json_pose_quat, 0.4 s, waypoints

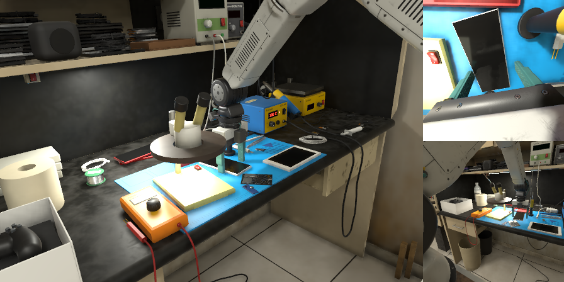R 899 -64 18, 0 0 -100, 14 -99 0, 90. Camera 269 539 420, 72 -60 -35, -66 -75 -5
{"arm": {"position": [0.899, -0.064, 0.018], "rotation": [0.001, -0.998, -0.069, 0.000], "gripper": 0.090}}

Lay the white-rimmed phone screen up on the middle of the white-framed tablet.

{"arm": {"rotation": [0.001, -0.998, -0.071, 0.001], "gripper": 0.060}}
